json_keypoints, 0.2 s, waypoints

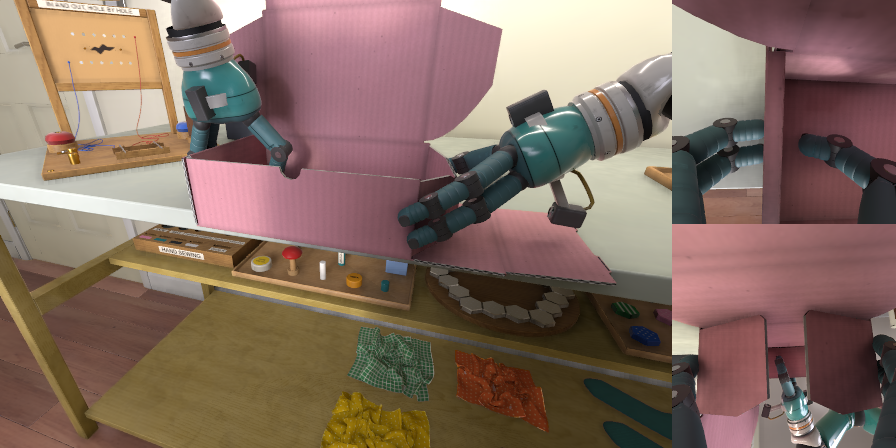R 518 34 816, 2 87 -50, -100 2 0, 126, tips 0 -83 141, 12 83 141, -12 86 139. L 542 254 804, 28 -7 -96, -3 -100 6, 25, tips 0 20 129, 12 -21 130, -12 -21 130. Base. Head 17 25. Camera 183 27 935, 86 26 -43, 29 -96 0
{"right": {"points": [515.3, -70.4, 876.1, 590.8, 31.9, 816.1, 444.7, 35.2, 816.0], "thumb": [0.0, -82.6, 140.8], "index": [11.5, 83.0, 141.2], "middle": [-11.5, 86.1, 138.5]}, "left": {"points": [508.1, 261.6, 919.0, 541.1, 231.3, 805.5, 542.5, 275.8, 802.8], "thumb": [0.0, 20.4, 129.3], "index": [11.5, -21.4, 130.5], "middle": [-11.5, -21.2, 130.3]}, "base": [0.0, 0.0, 0.000], "head": [0.296, 0.445]}

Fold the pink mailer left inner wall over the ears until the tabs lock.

{"right": {"points": [515.2, -70.4, 875.0, 589.8, 32.2, 814.6, 443.7, 34.7, 815.0], "thumb": [0.0, -69.0, 146.5], "index": [11.5, 65.8, 147.8], "middle": [-11.5, 80.9, 141.1]}, "left": {"points": [507.1, 255.6, 915.8, 554.0, 231.9, 805.6, 554.8, 277.0, 805.4], "thumb": [0.0, 21.0, 129.4], "index": [11.5, -20.4, 130.5], "middle": [-11.5, -21.0, 130.1]}, "base": [-0.2, -0.1, 0.000], "head": [0.294, 0.445]}
